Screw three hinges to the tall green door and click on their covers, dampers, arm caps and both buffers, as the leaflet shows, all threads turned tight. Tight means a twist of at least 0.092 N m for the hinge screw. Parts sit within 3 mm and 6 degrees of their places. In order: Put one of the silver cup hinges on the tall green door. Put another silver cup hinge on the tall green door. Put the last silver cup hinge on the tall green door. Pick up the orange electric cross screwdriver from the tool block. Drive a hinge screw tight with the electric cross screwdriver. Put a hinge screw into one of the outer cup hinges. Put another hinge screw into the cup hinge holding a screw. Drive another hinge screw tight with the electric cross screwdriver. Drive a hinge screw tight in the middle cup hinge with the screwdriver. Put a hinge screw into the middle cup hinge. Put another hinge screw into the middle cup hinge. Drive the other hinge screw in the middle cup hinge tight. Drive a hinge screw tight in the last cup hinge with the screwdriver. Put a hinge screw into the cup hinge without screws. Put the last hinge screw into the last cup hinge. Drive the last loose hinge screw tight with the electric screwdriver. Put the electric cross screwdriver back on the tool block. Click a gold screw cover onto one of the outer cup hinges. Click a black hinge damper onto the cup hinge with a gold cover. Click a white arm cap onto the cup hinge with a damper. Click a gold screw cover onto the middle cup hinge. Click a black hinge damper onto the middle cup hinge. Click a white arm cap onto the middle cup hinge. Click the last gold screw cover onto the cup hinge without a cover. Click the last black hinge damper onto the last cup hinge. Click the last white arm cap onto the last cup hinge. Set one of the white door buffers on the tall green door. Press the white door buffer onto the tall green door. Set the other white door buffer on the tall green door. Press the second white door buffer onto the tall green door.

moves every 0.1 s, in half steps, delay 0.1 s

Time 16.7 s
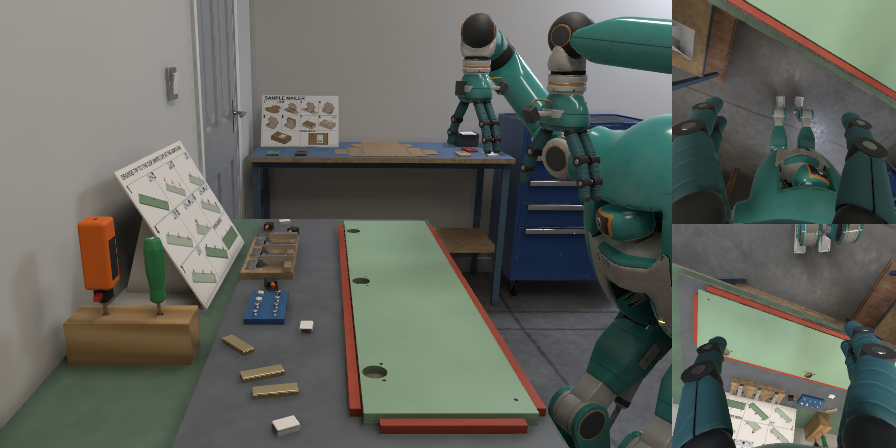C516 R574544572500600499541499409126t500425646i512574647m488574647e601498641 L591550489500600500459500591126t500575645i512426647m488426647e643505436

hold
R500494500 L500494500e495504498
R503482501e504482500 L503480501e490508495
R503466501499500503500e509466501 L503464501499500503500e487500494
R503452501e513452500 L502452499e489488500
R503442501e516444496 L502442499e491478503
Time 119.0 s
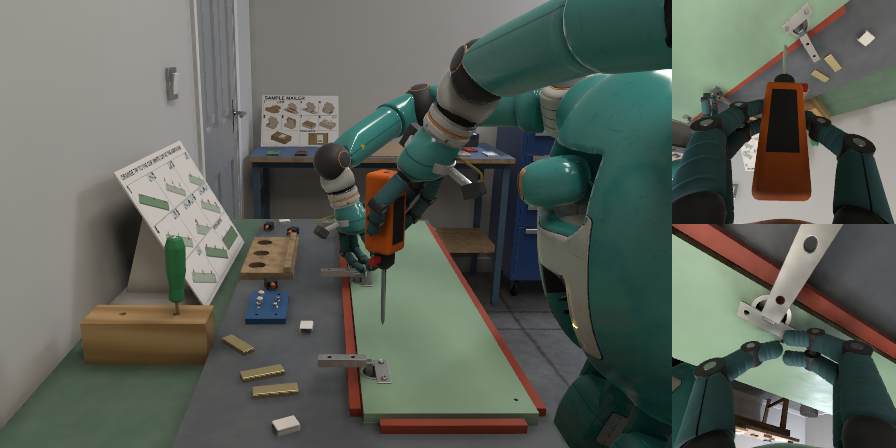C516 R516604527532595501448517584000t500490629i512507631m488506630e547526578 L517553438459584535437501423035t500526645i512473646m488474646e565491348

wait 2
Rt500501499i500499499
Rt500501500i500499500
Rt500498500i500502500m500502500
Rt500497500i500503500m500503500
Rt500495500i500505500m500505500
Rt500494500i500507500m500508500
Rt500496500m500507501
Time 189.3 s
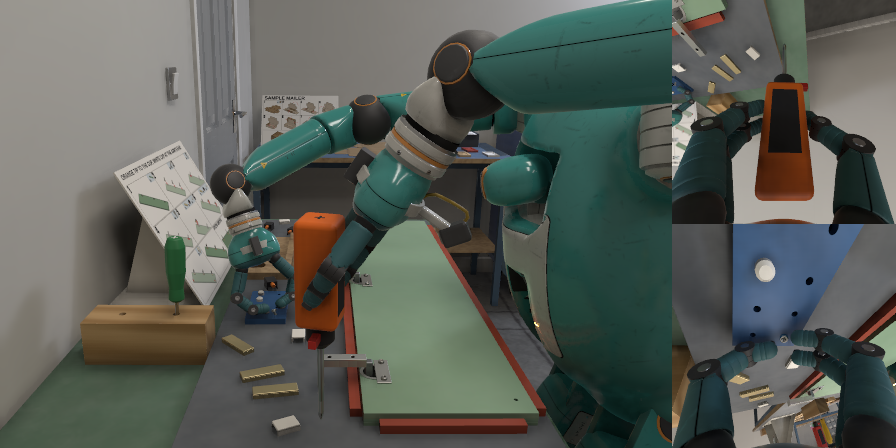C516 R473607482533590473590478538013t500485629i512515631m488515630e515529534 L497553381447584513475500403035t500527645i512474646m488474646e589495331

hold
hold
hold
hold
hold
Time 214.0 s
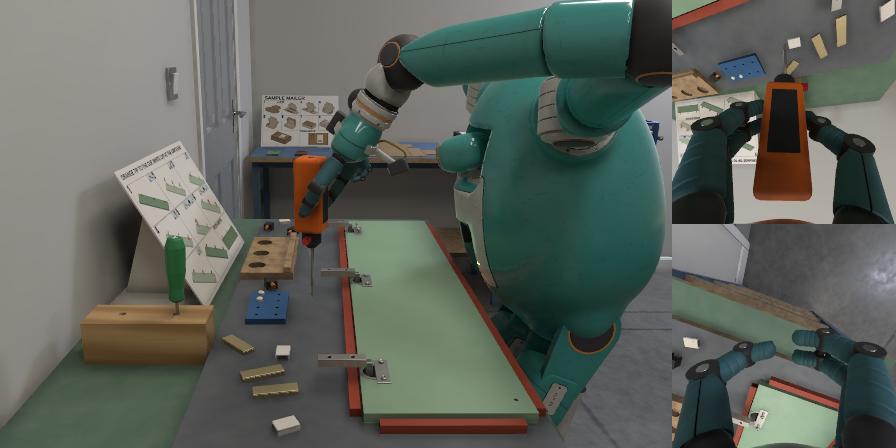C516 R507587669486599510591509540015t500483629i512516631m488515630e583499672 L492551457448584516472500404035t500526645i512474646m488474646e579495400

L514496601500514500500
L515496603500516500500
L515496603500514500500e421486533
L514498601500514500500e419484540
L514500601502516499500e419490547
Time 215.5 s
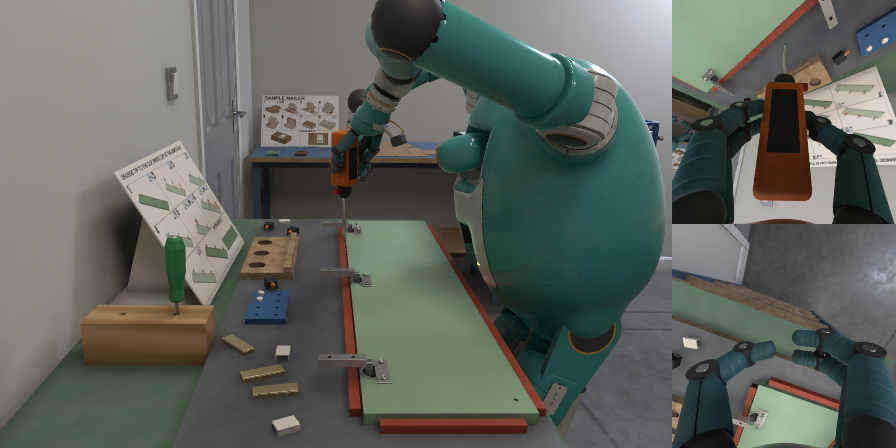C516 R507587669486599510591509540015t500483629i512516631m488515630e583499672 L505552542459584535436500423035t500526645i512474646m488474646e521490448

L514508601502516499500e474508593
L514506601500514500500e479508595
L514506601501514502500e488508594
L516508601503516501500e493512590
L514508601502516499500e499514590
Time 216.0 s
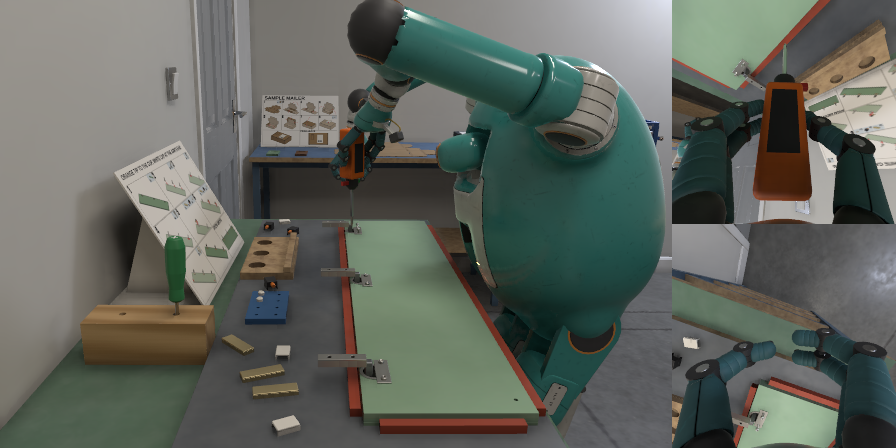C516 R507587669486599510591509540015t500483629i512516631m488515630e583499672 L509554570464584540426500433035t500526645i512474646m488474646e515491475

L513512600500514500500e503518590
L514514595503514501500e508518585
L513520587502512499500
L509524559500508500500
L505522532503506501500
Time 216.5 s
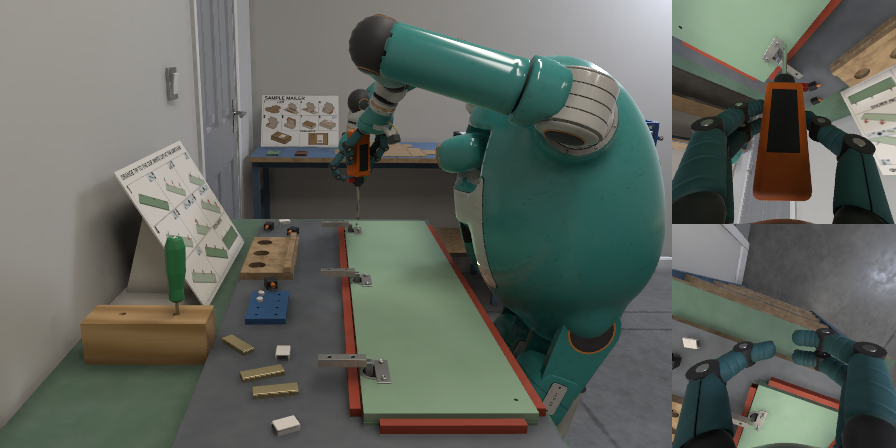C516 R507587669487599510591509540015t500483629i512516631m488515630e583499672 L514559597470584544418500443035t500526645i512474646m488474646e516496499

L502514512
hold
L499498498500500500500
hold
hold
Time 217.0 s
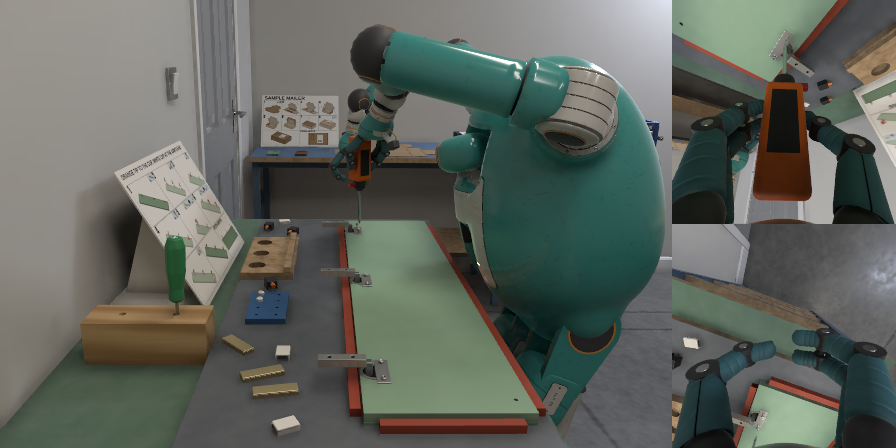C516 R507587669486599510591509540015t500483629i512516631m488515630e583499672 L514562601471584546416500445035t500526645i512474646m488474646e517499502

Rt500493507i500506507m500507507
Rt500476517i500524516m500525516
Rt500456517i500540517m500540517
Rt500454510i500546510m500546510
Rt500467501i500533502m500533502
Rt500480497i500520498m500519498
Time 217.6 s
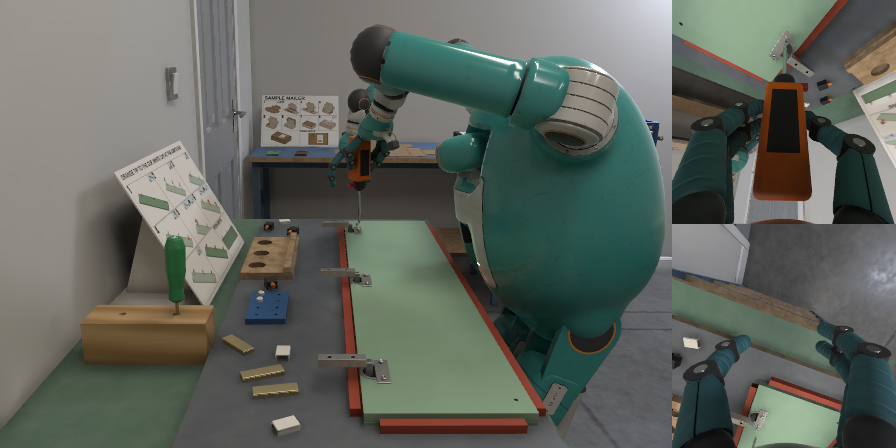C516 R507587669486599510591509540090t500445648i512552649m488552649e583499672 L514562601471584546416500445035t500526645i512474646m488474646e517499502

Ri500510498m500510498
Rm500506499
Ri500503499
hold
L501502502
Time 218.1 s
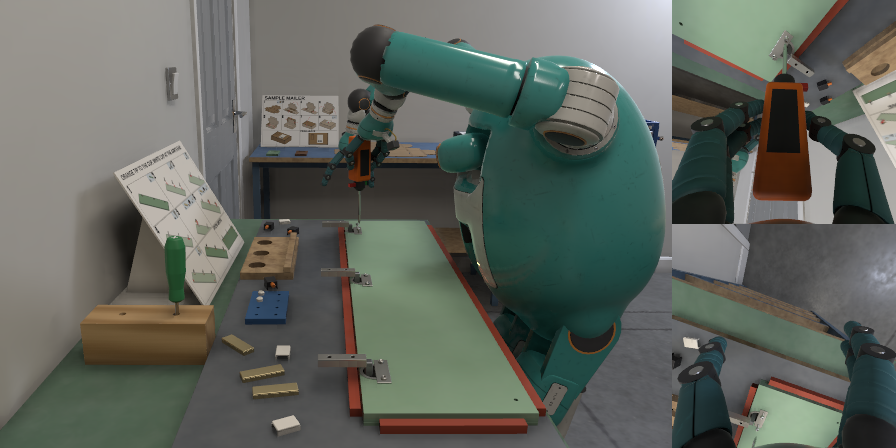C516 R507587669486599510591509540126t500425645i512573647m488574647e583499672 L514562601471584546416500445035t500526645i512474646m488474646e517499502

L501508502499502503500
L501514502497504503500
L501514502
L500512500
L500510500
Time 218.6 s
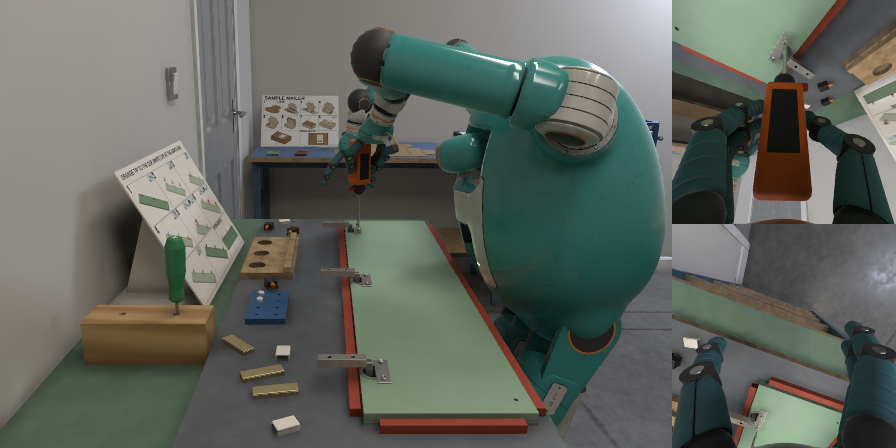C516 R507587669486599510591509540126t500425645i512574647m488574647e583499672 L514565602470584545415498447035t500526645i512474646m488474646e517501503

L500510500
L501512497
L501514497500500500500
hold
hold
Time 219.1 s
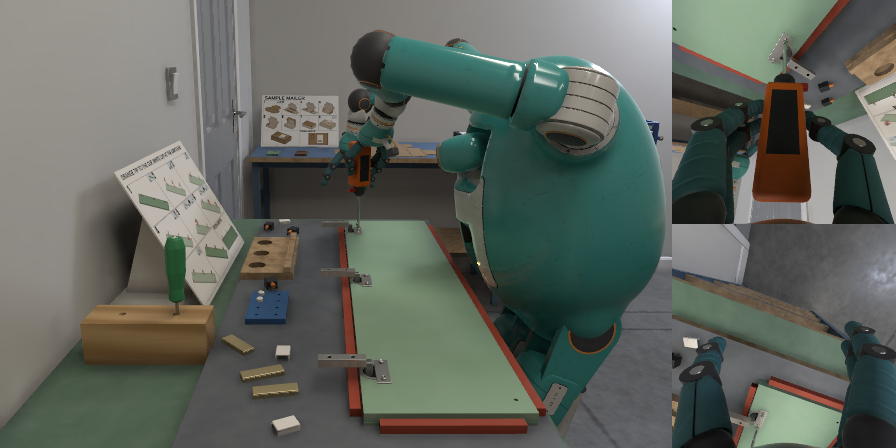C516 R507587669486599510591509540126t500425645i512574647m488574647e583499672 L514566602470583546415499447035t500526645i512473646m488474646e516501503

L499514498
hold
hold
L500514500
hold
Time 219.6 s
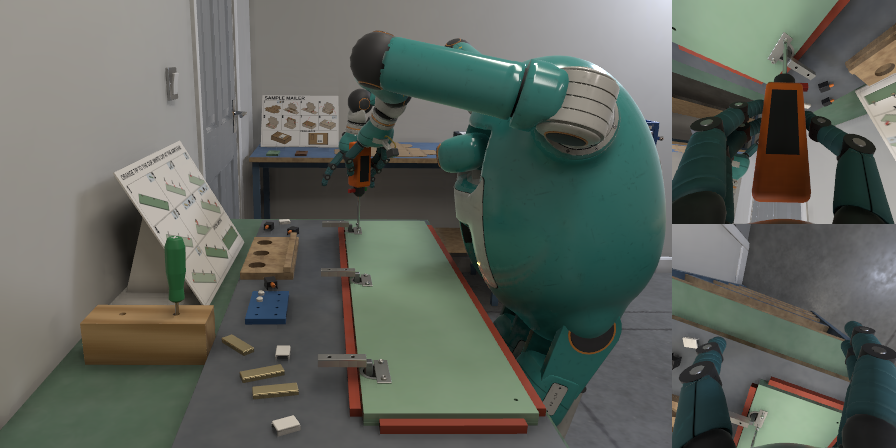C516 R507587669486599510591509540126t500425645i512574647m488574647e583499672 L514566602470583546415499447035t500526645i512473646m488474646e516502503

L499514498
hold
L501514497
hold
hold
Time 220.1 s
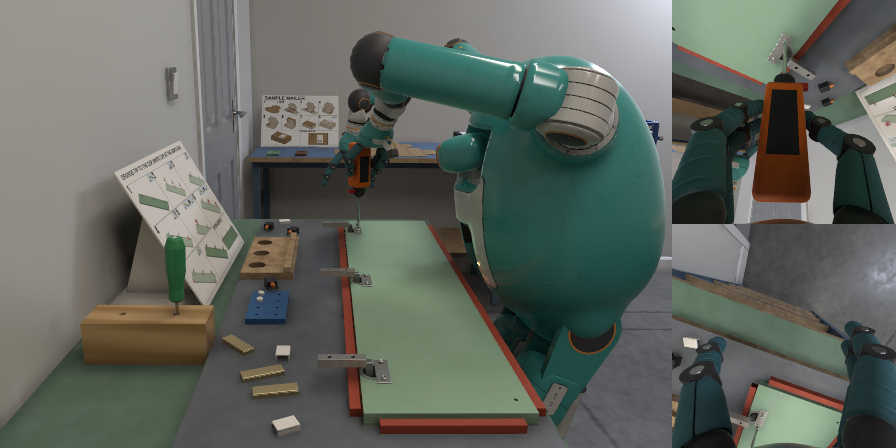C516 R507587669486599510591509540126t500425645i512574647m488574647e583499672 L514567602470583546415499447035t500526645i512473646m488474646e516502503

hold
L499514498
hold
hold
L500514500
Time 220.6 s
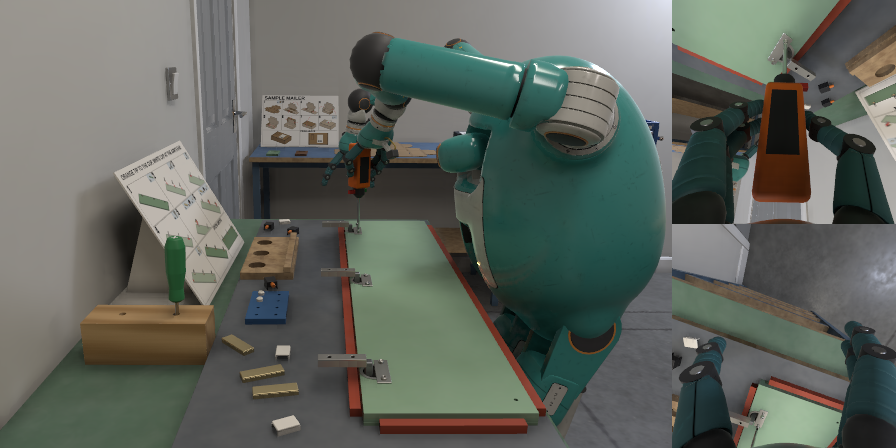C516 R507587669486599510591509540126t500425645i512574647m488574647e583499672 L514567602470583546415499447035t500526645i512473646m488474646e516502503

hold
hold
L501514497
hold
hold
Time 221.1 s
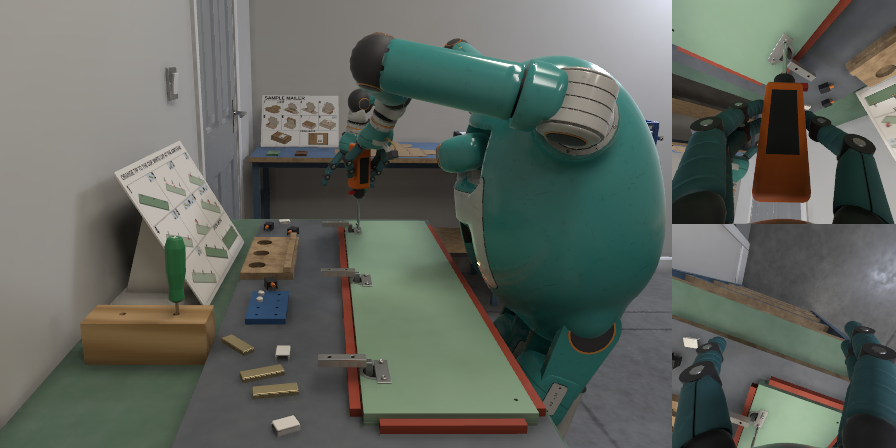C516 R507587669486599510591509540126t500425645i512574647m488574647e583499672 L514568602470583546415499447035t500526645i512473646m488474646e516502503

hold
L500512500
hold
L501512497
L501512497
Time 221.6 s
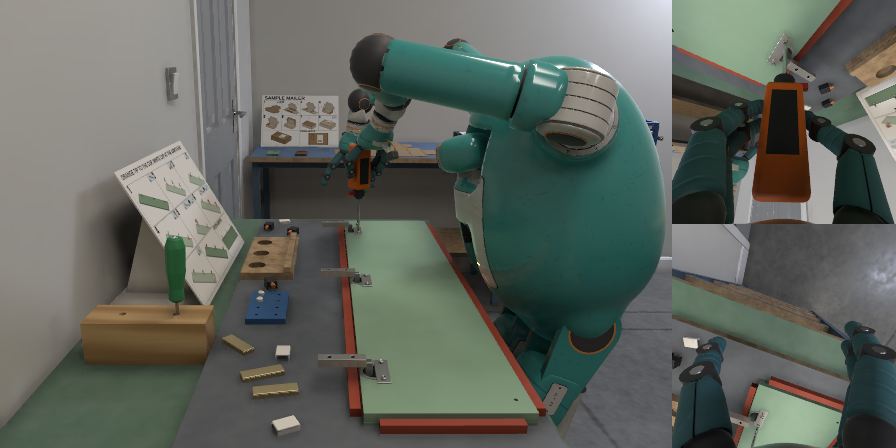C516 R507587669486599510591509540126t500425645i512574647m488574647e583499672 L514568602470584546415499447035t500526645i512473646m488474646e516503503

hold
L500512500
L500512500
hold
Lt500469486m500525491
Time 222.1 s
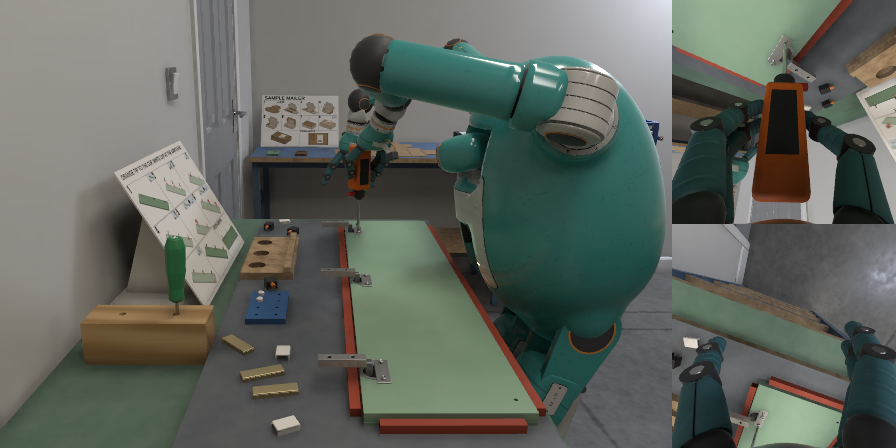C516 R507587669486599510591509540126t500425645i512574647m488574647e583499672 L514568602470583546415499447035t500526645i512473646m488474646e516503503

hold
hold
hold
hold
L502512499
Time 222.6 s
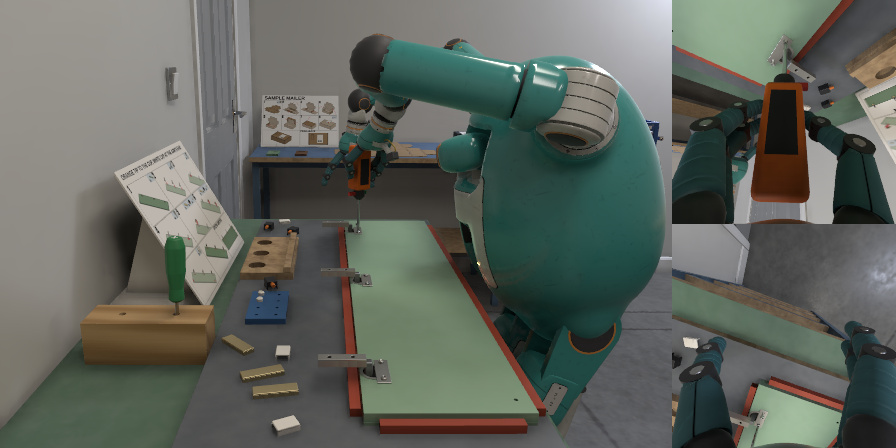C516 R507587669486599510591509540126t500425645i512574647m488574647e583499672 L514568602470583546416499446035t500525645i512472646m488474646e516503504

hold
Lt500470488i500529490m500526491
hold
R494500502t500508500i500493500m500492500 L502510499
R481500507t500513500i500488500m500488500 L502504499
R469500514t500512500i500489500 L502500499497502499500
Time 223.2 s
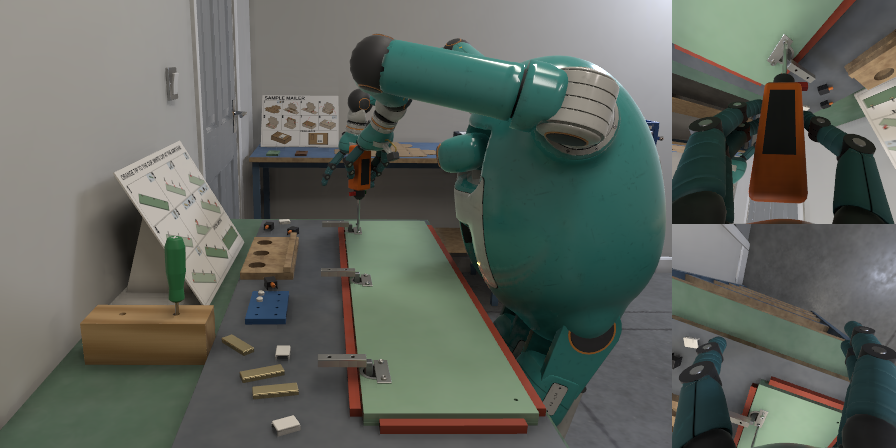C516 R507587669486599510591509540126t500426646i512572647m488572647e582499672 L514568602469583546417499445035t500525644i512472646m488473646e516503504

R458500518t500509499i500490499m500490499 L502498499498496501500
R456500518t500507500i500489500m500490500 L502494499498492501500
R464500513t500506500i500489500m500489500 L500488500500492500500
R477500508t500506500i500488500m500488500 L500476500
R491500503t500506500i500489500m500489500 L500458500e508472497
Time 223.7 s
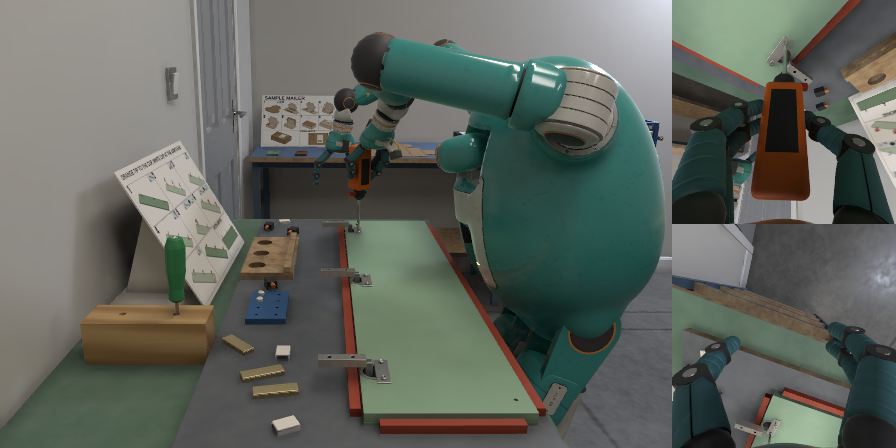C516 R497587673487599509591509539095t500442646i512554647m488554647e573499671 L514568602467584542420499440035t500526645i512473646m488473646e517502506

Rt500507500i500489500m500489500 L500462513500504500500
Rt500508500i500488500m500488500 L499474543500510500500
Rt500508500i500488500m500488500 L498494558499514498500
Rt500509500i500488500m500488500 L498506546500510500500
Rt500509500i500488500m500488500 L500512523503506501500
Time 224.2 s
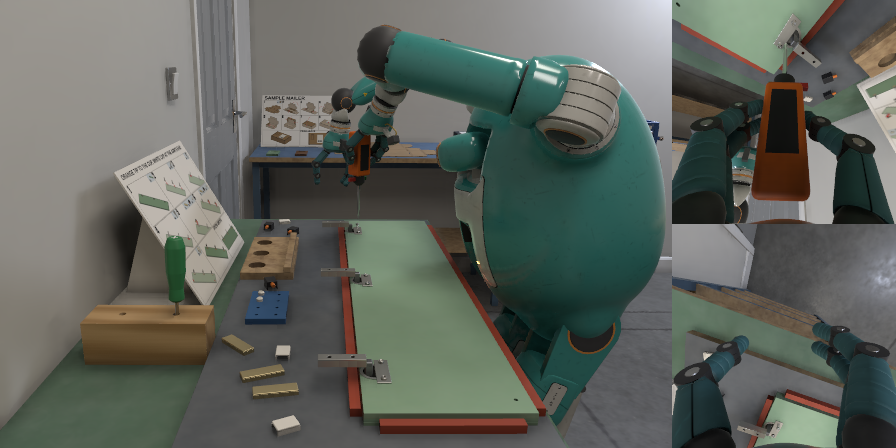C516 R496587674486599509591509540068t500453646i512537647m488537647e572499671 L514560610469584544417499445035t500526645i512473646m488473646e520499510

Rt500509500i500495500m500495500 L501508508
Rt500512500i500494500m500494500 L500502500500500500500
Rt500512500i500497500
Rt500502499i500497499m500497499 L500498500
Rt500511497i500489497m500489497 L500498500
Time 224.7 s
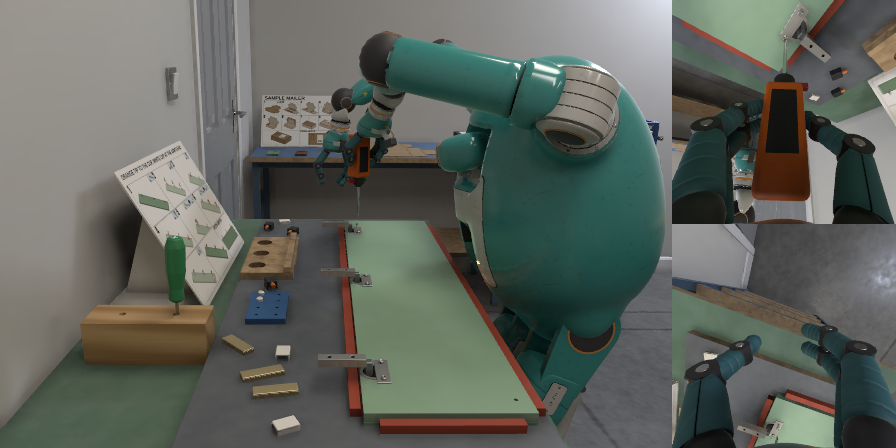C516 R496587674486599509591509540041t500468646i512526647m488526647e572499671 L514562613470584545415499447035t500526645i512473646m488473646e521501513

R500500500t500502500i500499500m500499500
Rt500513497i500492498m500492498 L500506500502502499500
Rt500500501i500505501m500505501 L500514500504504499500
Ri500504501m500504501 L499516498
Rt500496502 L499512498
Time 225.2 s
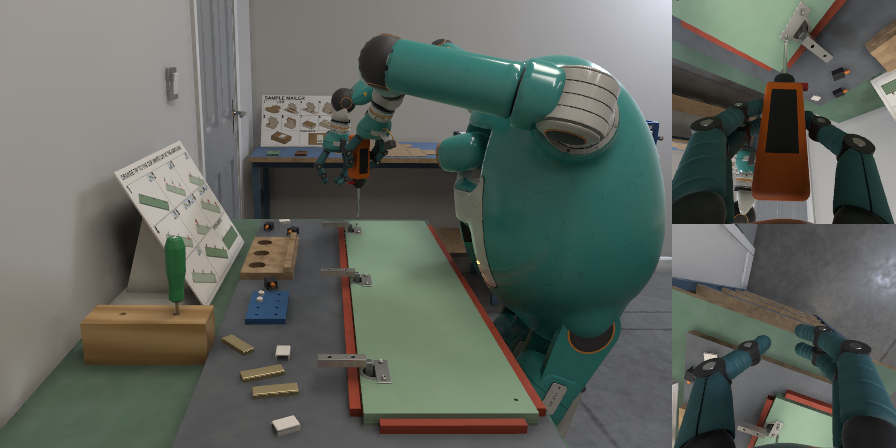C516 R496587674486599509591509540025t500478644i512519645m488520645e572499671 L514564613471584547415500448035t500526645i512473646m488473646e520503512

L500512500
L500512500
L502510499
L502512499
hold
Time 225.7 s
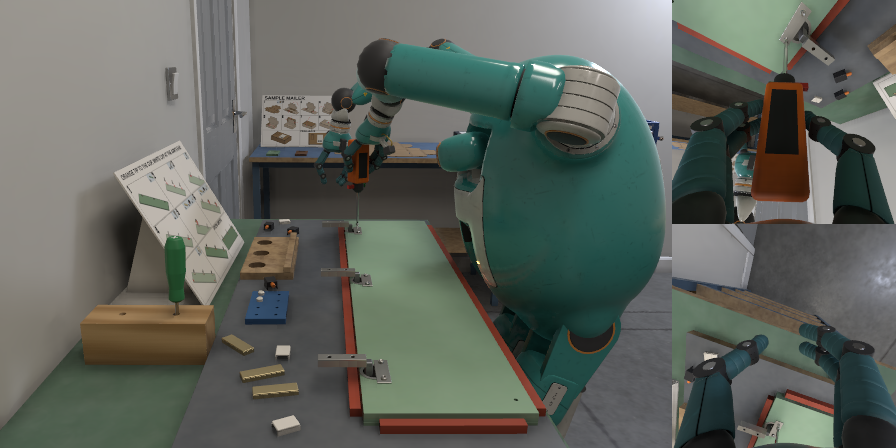C516 R496587674486599509591509540034t500474645i512525647m488525647e572499671 L514566613471583548414500448035t500526645i512473646m488473646e520504512

L502512499
L502512499
hold
L500512500
L502512499
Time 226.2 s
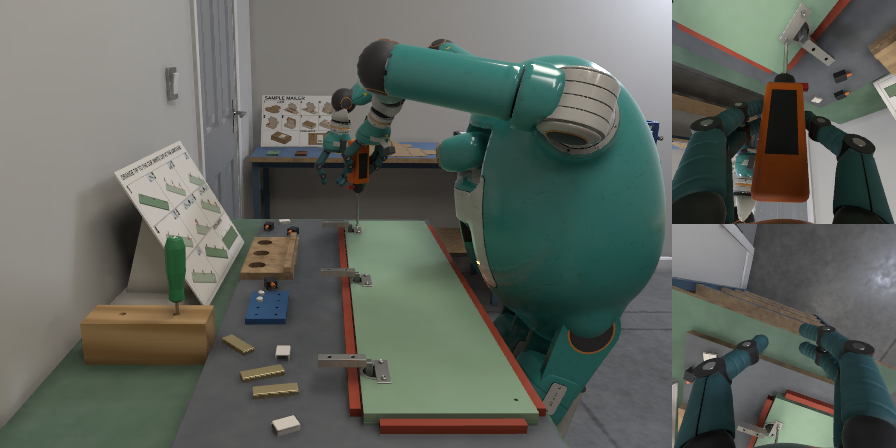C516 R496587674486599509591509540034t500474645i512525647m488525647e572499671 L514566613471583548414500448035t500526645i512473646m488473646e520505512

L502512499
hold
L500512500
L502512499
L502512499
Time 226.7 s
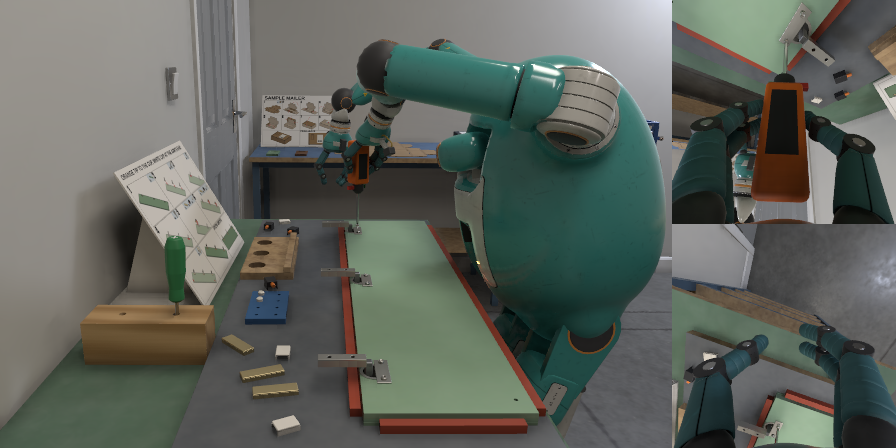C516 R496587674486599509591509540034t500474645i512525647m488525647e572499671 L514567613471583548414500448035t500526645i512473646m488473646e520505512

hold
L500512500
L502512499
L502512499
hold
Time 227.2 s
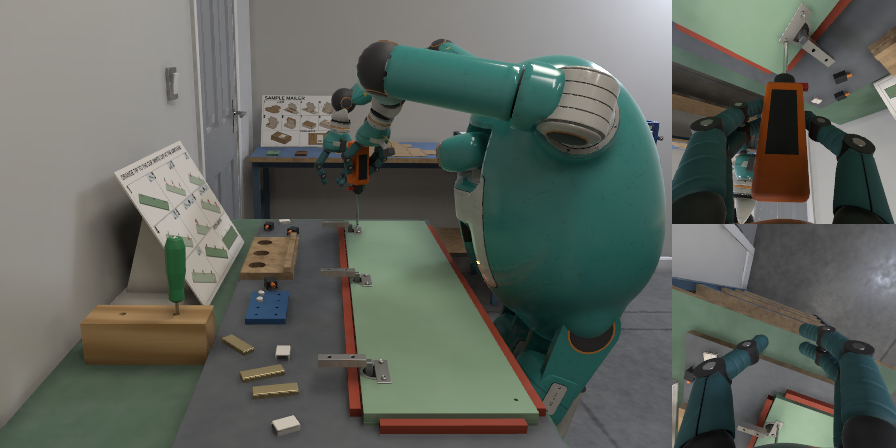C516 R496587674486599509591509540034t500474645i512525647m488525647e572499671 L514567613471583548414500448035t500526645i512473646m488473646e520505512

L500512500
hold
L502512499
hold
L502512499
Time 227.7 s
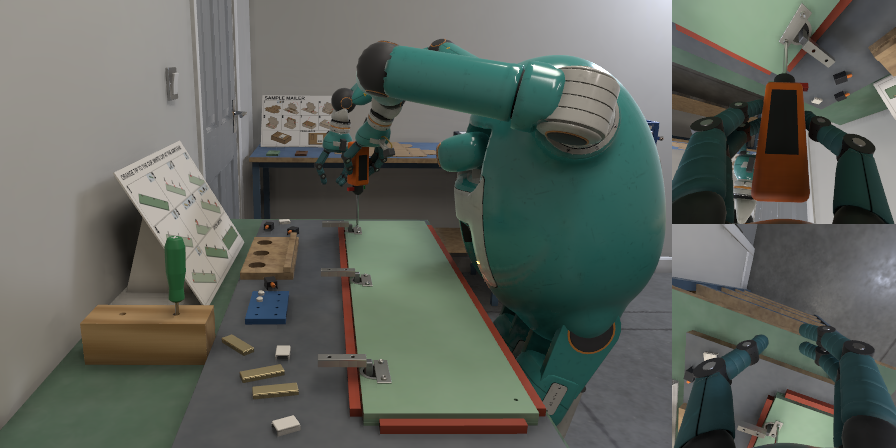C516 R496587674486599509591509540034t500474645i512525647m488525647e572499671 L514568613471583548415500448035t500526645i512473646m488473646e520505512

hold
L502512499
hold
L502512499
hold
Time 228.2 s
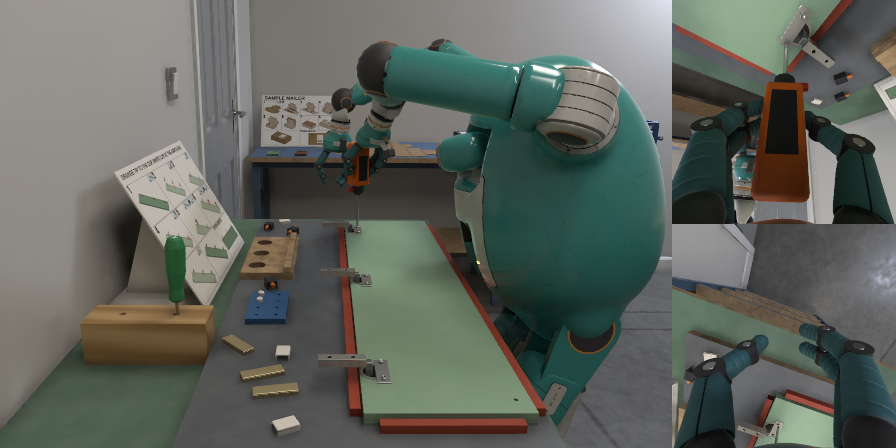C516 R496587674486599509591509540034t500474645i512525647m488525647e572499671 L514568613471583548414500448035t500526645i512473646m488473646e520505512

L500512500
hold
L502512499
hold
L502514499498502501500
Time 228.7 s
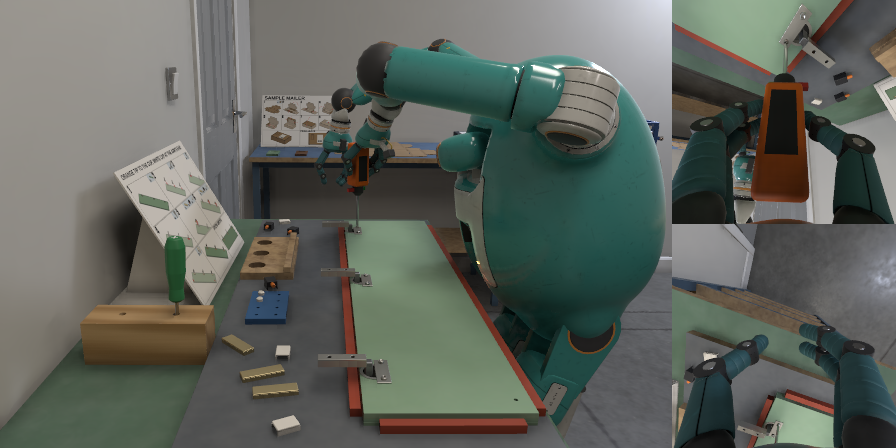C516 R496587674486599509591509540034t500474645i512525647m488525647e572499671 L514568613471583548415500448035t500526645i512473646m488474646e520506512

hold
hold
hold
hold
Lm500526490
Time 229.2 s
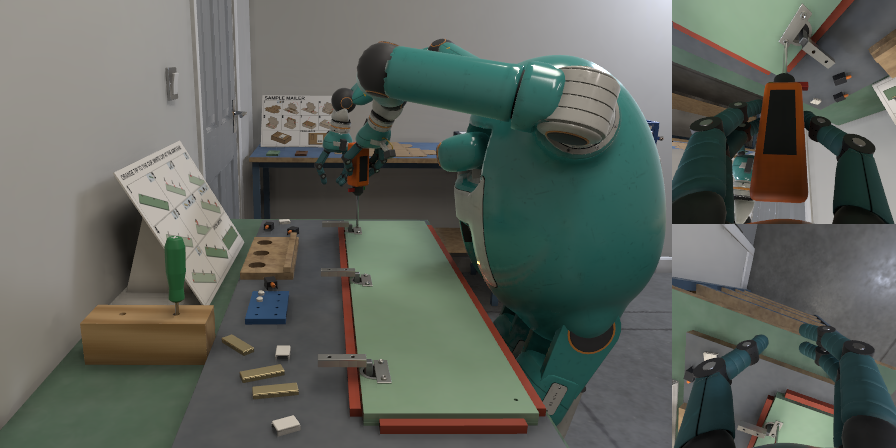C516 R496587674486599509591509540034t500474645i512525647m488525647e572499671 L514568613470583548415500447035t500525645i512472646m488474646e520506512

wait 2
L502506499
L502502499
L503498501498498501500
L503496501498492501500
L503490501500492500500
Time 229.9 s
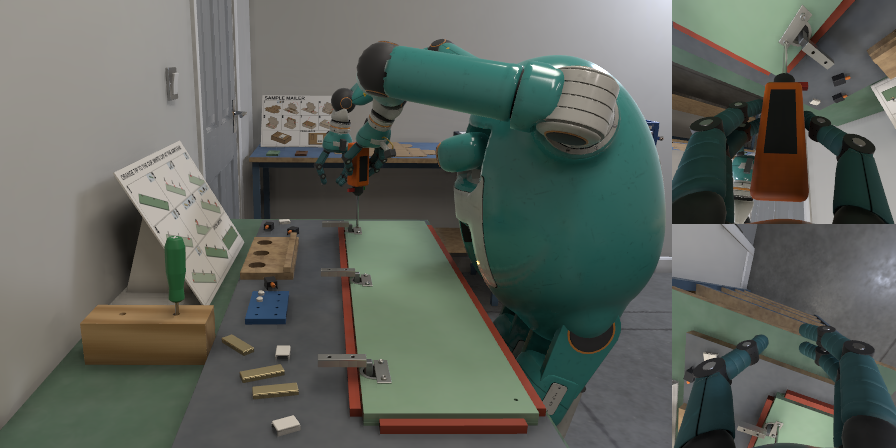C516 R496587674486599509591509540034t500474645i512525647m488525647e572499671 L514568613469583546416500445035t500526645i512473646m488474646e520505513

L502480499500496500500
L499460498e503472497
L496454489500498500500
L481458460500492500500
L466464430500486500500
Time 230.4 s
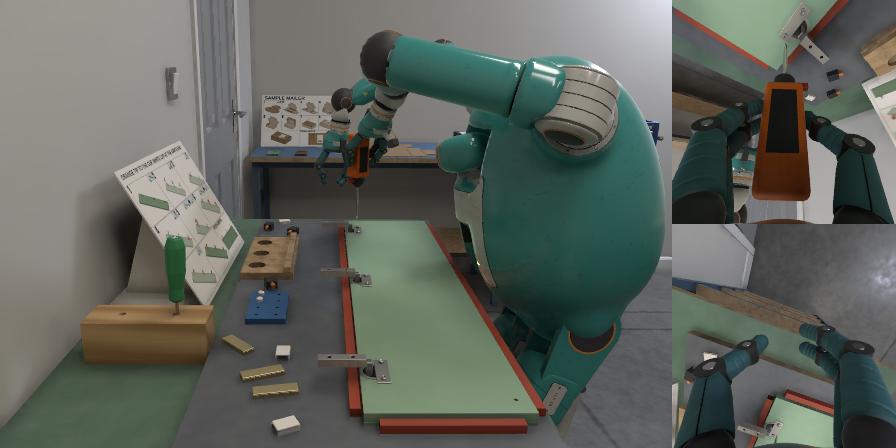C516 R496587674486599509591509540034t500474645i512525647m488525647e572499671 L514561612467583544419500441035t500526645i512473646m488474646e521500513

L458474409500488500500
L457482405500492500500
L454486404499492498500e483486408
L455488406499492498500e488490411
L455490406500492500500e493492411
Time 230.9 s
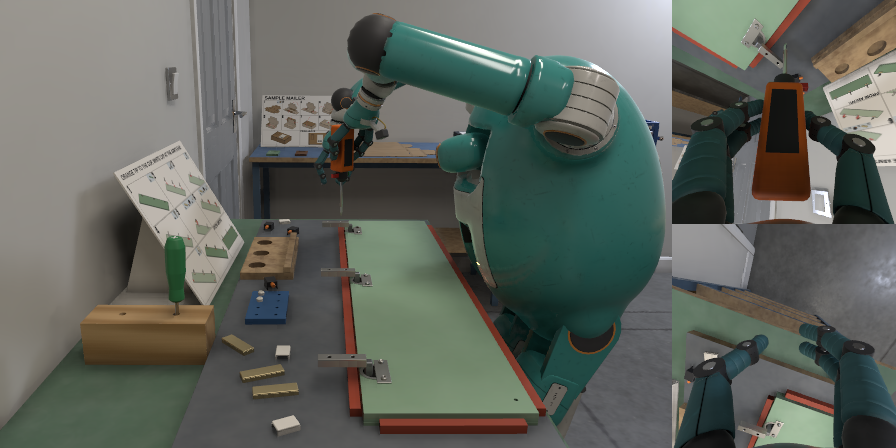C516 R496587674486599509591509540034t500474645i512525647m488525647e572499671 L502554589463583541426500433035t500526645i512473646m488474646e515495491

L457494405500490500500e498494413
L454492404500486500500e505494415
L454492404498486501500e509496420
L455494406497484499500e512498423
L457496405499482498500e515500426
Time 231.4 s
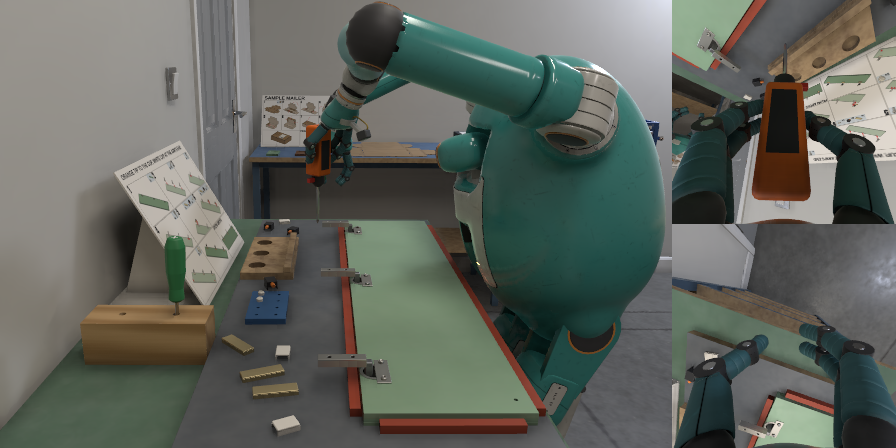C516 R495586674486599509591509540034t500474645i512525647m488525647e572499671 L489552563458583537433499426035t500526645i512473646m488474646e515493467

L455492408500480500500e519498431
L455496406500478500500e521500435
L455498406500478500500e524500438
L456498403498478501500e525500442
L457496405498476501500e526500448
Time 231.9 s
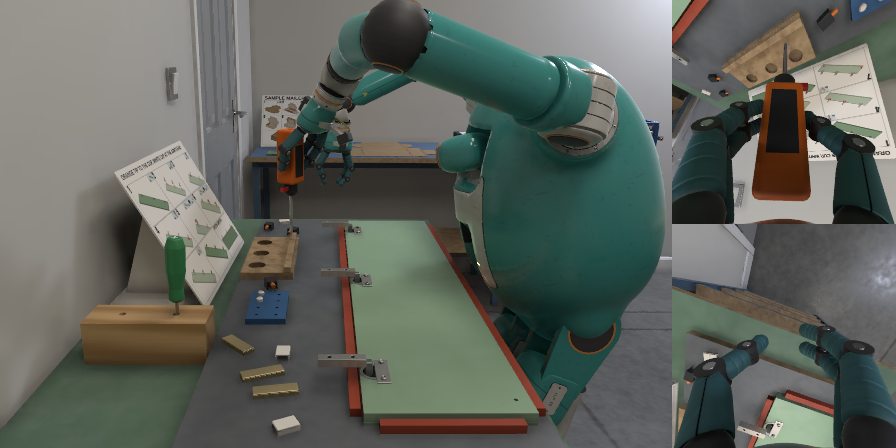C516 R496587674486599509591509540034t500474645i512525647m488525647e572499671 L476551537453583529448500414035t500526645i512473646m488474646e520494447

L457500405500474500500e523504453
L455498406500474500500e525502457
L455502406500472500500e523504464
L455504406500472500500
L454510410500474500500
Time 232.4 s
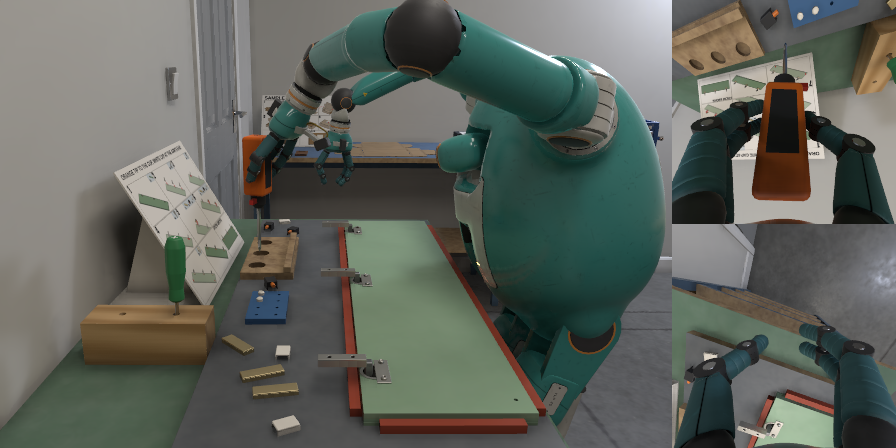C516 R495587674486599509591509540034t500474645i512525647m488525647e572499671 L463551511447583516471500404035t500526645i512473646m488474646e527494434

L444510416498474501500
L432506425498478501500
L423504441500484500500
L416502452500486500500e479510523
L413500455500490500500e474510533
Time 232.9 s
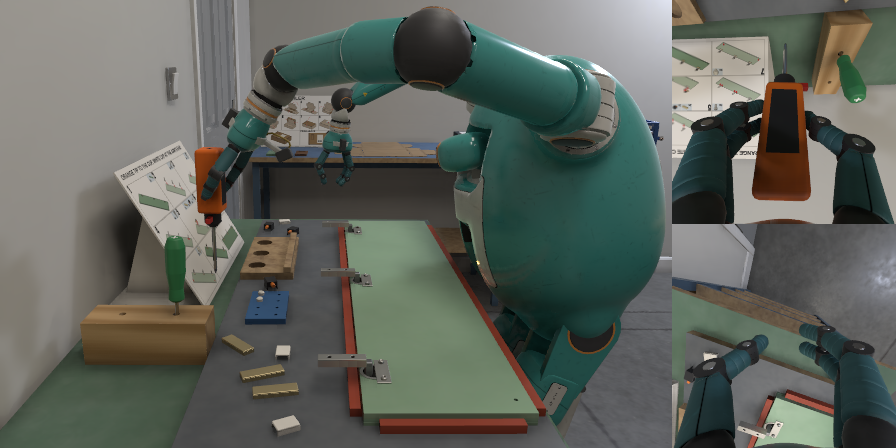C516 R496587674486599509591509540034t500474645i512525647m488525647e572499671 L445554489445584504492500400035t500526645i512473646m488474646e527499431

L415500454498492501500
L427498446499494503500
L440508437501496502500
L450508429
L461506429
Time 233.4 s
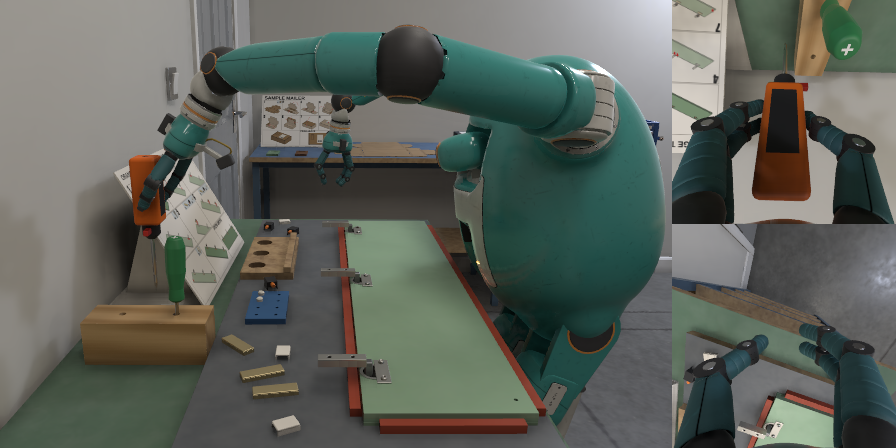C516 R496587674486599509591509540034t500474645i512525647m488525647e572499671 L424555474445584500499500400035t500526645i512473646m488474646e522503438

L474506441
L483504459
L491500480
L495498493498498501500
L500498500
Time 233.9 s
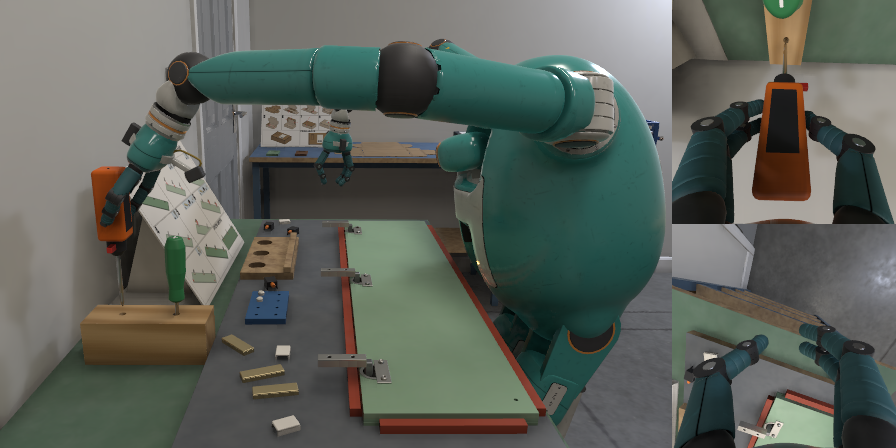C516 R496587674486599509591509540034t500474645i512525647m488525647e572499671 L416556461445583500499500400035t500526645i512473646m488474646e521508438

hold
hold
L498506501
L497514503500502500500
L499520503
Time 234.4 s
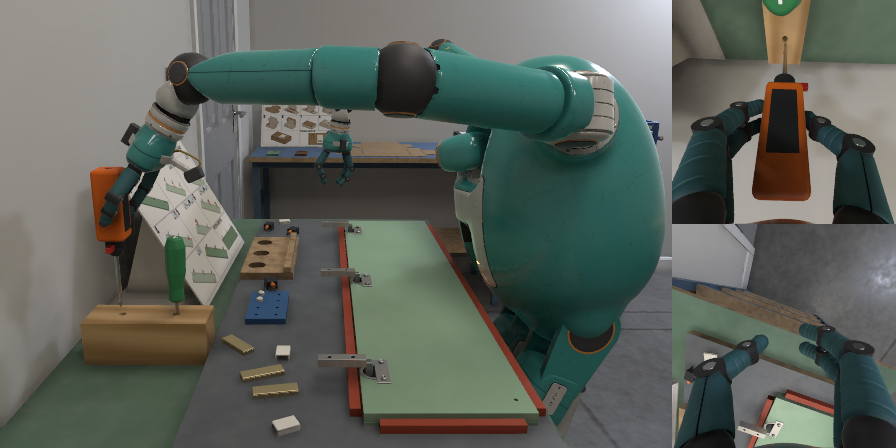C516 R496587674486599509591509540034t500474645i512525647m488525647e572499671 L416557461445583499500499400035t500526645i512473646m488474646e520508439

L500520500
L502526499
L501530502
L501534502
L502550499
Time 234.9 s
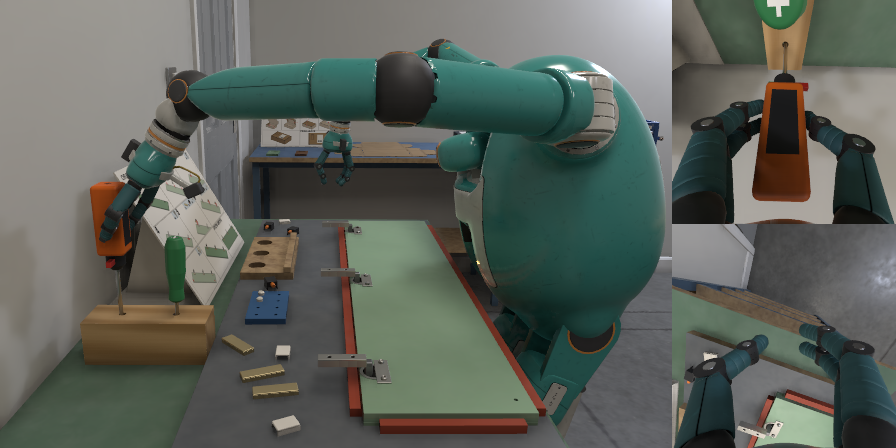C516 R496587674486599509591509540034t500474645i512525647m488525647e572499671 L416562461444583500499499400035t500526645i512473646m488474646e520511439

L502564499t500468485i500526491m500525491
L496544500
L500514500
L506516500
L502516499
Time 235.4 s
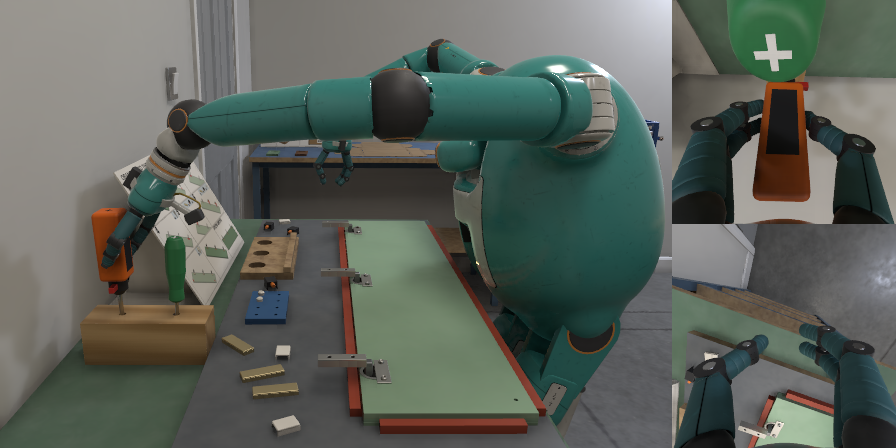C516 R495587674486599509591509540034t500474645i512525647m488525647e572499671 L416573461445583500499499400035t500526645i512473646m488474646e519516439

L498510501
L500504500
hold
hold
hold
